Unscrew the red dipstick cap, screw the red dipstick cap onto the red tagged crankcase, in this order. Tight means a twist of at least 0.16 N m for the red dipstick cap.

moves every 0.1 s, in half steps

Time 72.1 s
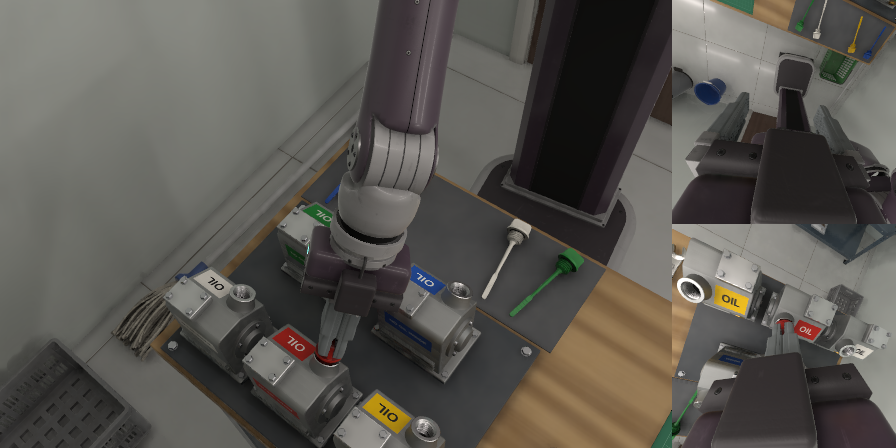C557 R484659312469587461405472513004e518574393 L579586371500600500415500553094e619497418

R500498502485542482500
R500498502471578468500
R502498502466594461500
R502498502463598459500
R502498502463600459500
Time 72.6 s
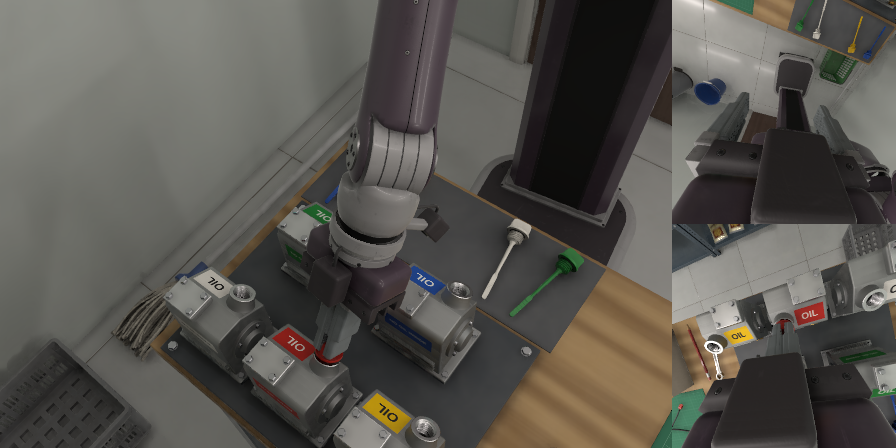C557 R484660312469587461430507571004e518574393 L579586371500600500415500553094e619497418

R502498502463600459500
R502496502463600459500
R502496502463600459500
R502496502463600459500
R502496502463600459500
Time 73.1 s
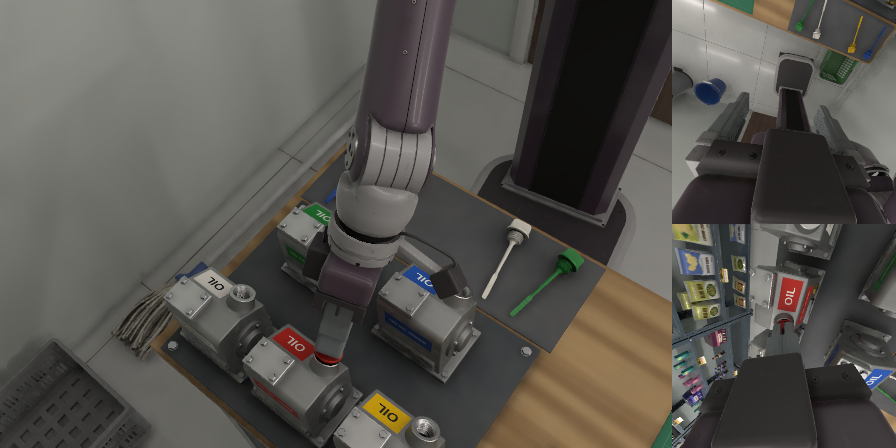C557 R484660312469587461532548582004e518574393 L579586371500600500415500553094e619497418

R502496502463598459500
R502496502465598459500
R502496502465600459500
R502496502465600459500
R502496500465600459500e502502498
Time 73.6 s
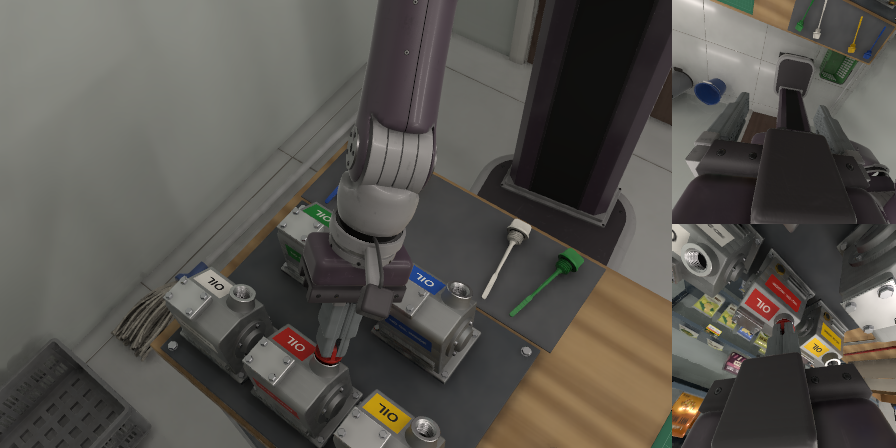C557 R484660313469586460591539514004e518575393 L579586371500600500415500553094e619497418

R502496500465600459500
R502496500465598459500
R502496500463598459500
R502496500463600457500
R500496500463600457500
